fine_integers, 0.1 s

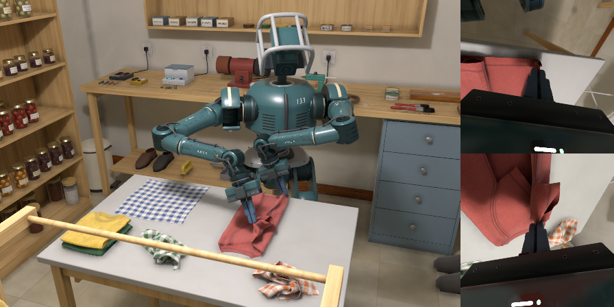R 524 -166 877, 46 26 -85, 19 90 38, 2. L 285 -23 841, 15 37 -92, 34 85 40, 3. Base. Camera 1729 -278 1661, -91 3 -41, 5 100 -2
52396,-16620,87740,3889,26316,4647,216,28534,-2331,84052,5624,29435,6155,293,0,0,0

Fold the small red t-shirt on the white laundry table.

51803,-18194,86112,3785,26125,5462,451,28309,-2894,83519,5539,29074,7029,264,-14,4,-2
